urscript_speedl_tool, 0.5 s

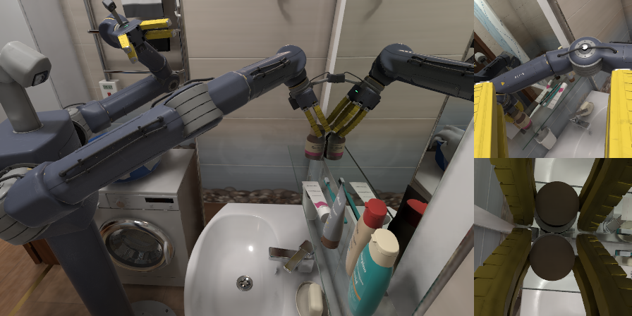R 275 337 745, 53 85 -3, -6 0 -100, 45. L -232 70 740, 70 7 -71, -67 40 -62, 110. Camera 1642, -1 52 86, 100 1 0

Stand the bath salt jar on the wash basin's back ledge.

speedl(in_tool([-0.037, 0.013, -0.031, -0.01, 0.00, 0.01]), a=5) # right
rq_move(185) # right
speedl(in_tool([-0.021, 0.017, 0.006, -0.05, 0.23, 0.40]), a=5) # left
rq_move(65) # left
